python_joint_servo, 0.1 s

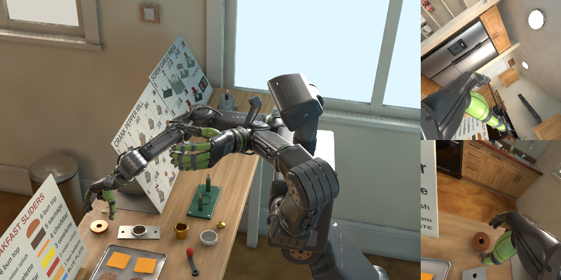R joints 90 9 -93 70 56 -70 91, 633 26 69, 7 22 -97, 95 -31 -1, 72, tips 15 4 124, 23 90 126, 6 90 126, -10 40 66, -21 39 59. L joints 9 146 53 139 -109 109 15, 322 254 536, 98 12 17, 13 -99 -9, 96, tips 15 12 123, 21 -106 124, 4 -106 125, -13 -107 122, -28 -104 102. Torso joints 393. Base. Camera 79 1352 1291, 13 -82 -56, -99 -15 1
right.servo_j([1.578, 0.153, -1.630, 1.225, 0.971, -1.228, 1.592])
right.gripper.move(0.072)
right.move_thumb(0.015, 0.004, 0.124)
right.move_index(0.023, 0.090, 0.126)
right.move_middle(0.006, 0.090, 0.126)
right.move_ring(-0.010, 0.040, 0.066)
right.move_little(-0.021, 0.039, 0.059)
left.servo_j([0.155, 2.555, 0.925, 2.431, -1.896, 1.906, 0.264])
left.gripper.move(0.096)
left.move_thumb(0.015, 0.012, 0.123)
left.move_index(0.021, -0.106, 0.124)
left.move_middle(0.004, -0.106, 0.125)
left.move_ring(-0.013, -0.107, 0.122)
left.move_little(-0.028, -0.104, 0.102)
torso.move(0.393)
base.move(0.000, 0.000, 0.000)

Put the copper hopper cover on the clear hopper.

right.servo_j([1.559, 0.149, -1.635, 1.204, 0.951, -1.205, 1.593])
right.move_index(0.023, 0.090, 0.125)
right.move_little(-0.021, 0.039, 0.060)
left.servo_j([0.155, 2.555, 0.925, 2.432, -1.896, 1.906, 0.264])
